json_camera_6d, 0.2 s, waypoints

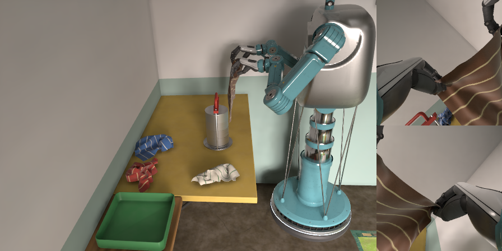R 262 -370 1793, -65 64 41, -76 -59 -27, 0, tips 15 43 123, 22 52 125, 5 53 124. L 235 -265 1607, -62 55 57, 72 69 12, 0, tips 14 -39 125, 21 -49 125, 4 -48 126. Base. Camera 865, -8 -87 -48
{"right": {"position": [0.262, -0.370, 1.793], "rotation": [-0.073, 0.491, -0.868, -0.756, -0.595, -0.272], "gripper": 0.000, "thumb": [0.015, 0.043, 0.123], "index": [0.022, 0.052, 0.125], "middle": [0.005, 0.053, 0.124]}, "left": {"position": [0.235, -0.265, 1.607], "rotation": [0.323, -0.478, 0.816, 0.717, 0.687, 0.118], "gripper": 0.000, "thumb": [0.014, -0.039, 0.125], "index": [0.021, -0.049, 0.125], "middle": [0.004, -0.048, 0.126]}, "base": [0.000, 0.000, 0.000]}

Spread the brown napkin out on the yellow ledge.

{"right": {"position": [0.258, -0.369, 1.796], "rotation": [-0.074, 0.490, -0.869, -0.759, -0.592, -0.270], "gripper": 0.000, "thumb": [0.017, 0.053, 0.119], "index": [0.021, 0.043, 0.121], "middle": [0.004, 0.051, 0.123]}, "left": {"position": [0.231, -0.264, 1.609], "rotation": [0.323, -0.479, 0.816, 0.720, 0.684, 0.116], "gripper": 0.000, "thumb": [0.017, -0.059, 0.118], "index": [0.019, -0.038, 0.120], "middle": [0.005, -0.041, 0.123]}, "base": [0.002, 0.000, 0.000]}
